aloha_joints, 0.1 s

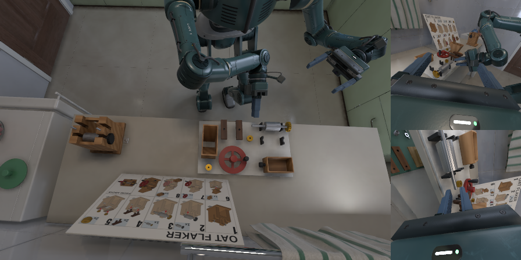R joints 92 1 -116 115 -148 105 39, 441 9 59, 87 -13 -48, 47 -9 88, 20. L joints 1 33 22 122 -67 76 -53, 389 218 190, 35 -93 -7, -93 -34 -10, 110. Torso joints 305. Base. Camera 673 -250 739, -29 2 -96, 14 99 -2
[0.024, 0.581, 0.390, 2.127, -1.174, 1.325, -0.932, 1.00, 1.612, 0.023, -2.017, 2.014, -2.582, 1.829, 0.688, 0.18, 0.305, 0.000, 0.000, 0.000]

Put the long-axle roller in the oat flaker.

[0.024, 0.580, 0.390, 2.126, -1.174, 1.325, -0.933, 1.00, 1.617, 0.023, -2.027, 2.007, -2.581, 1.816, 0.693, 0.18, 0.305, 0.000, 0.000, 0.000]
